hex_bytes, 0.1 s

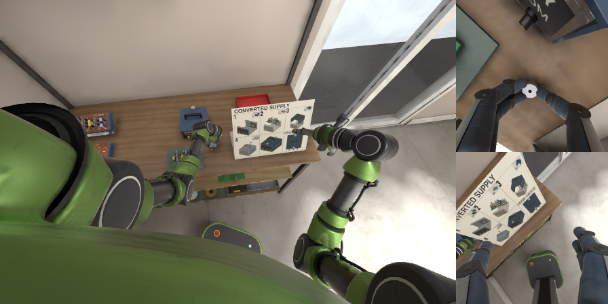R 314 585 344, 9 91 42, 86 14 -49, 126, tips 0 -75 146, 12 74 147, -12 74 147. L -77 946 532, -4 100 -5, 68 7 73, 13, tips 0 15 144, 12 -16 146, -12 -15 145. Base. Camera 1824, 0 89 46, 100 0 0

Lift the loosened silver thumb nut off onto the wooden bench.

80080080080080080000080080080080080080080080080080080080080080180EFFF8008478148007C58148007C680D800800800
